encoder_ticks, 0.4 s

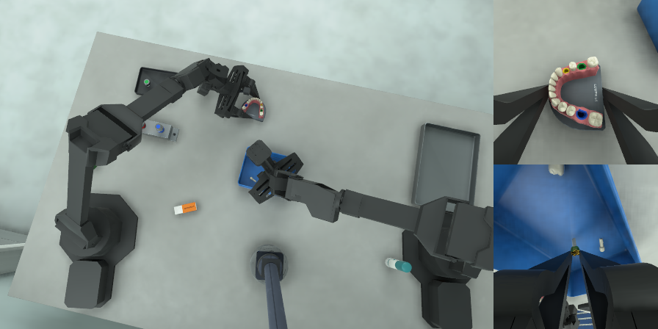R joints 74 27 92 -19 41 41, 246 24 38, 31 29 -91, -71 71 -2, 9. L joints 33 41 80 48 57 79, 440 68 11, -18 -63 -76, -95 30 -2, 59. Camera 107 67 904, 18 1 -98, 6 -100 0
2892,2357,3092,1826,2517,2519,9,2427,2511,2953,2597,2696,2948,59

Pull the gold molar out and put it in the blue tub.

2892,2360,3096,1822,2506,2522,24,2427,2511,2953,2598,2696,2947,55
